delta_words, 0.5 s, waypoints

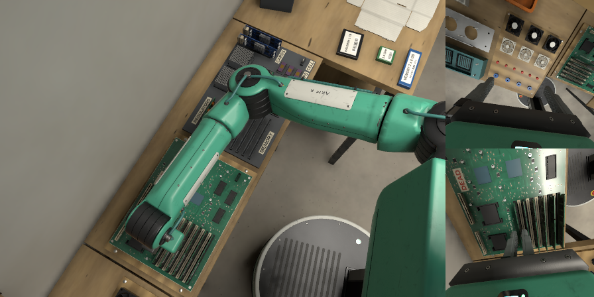R -147 929 109, 0 100 1, 88 0 -48, 11. L -172 757 -197, 0 100 0, 27 0 96, 110. Base. Camera 981, 0 94 35, 100 0 0

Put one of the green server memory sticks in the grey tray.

R down 23 L right 0 tipaway 0 B500500500
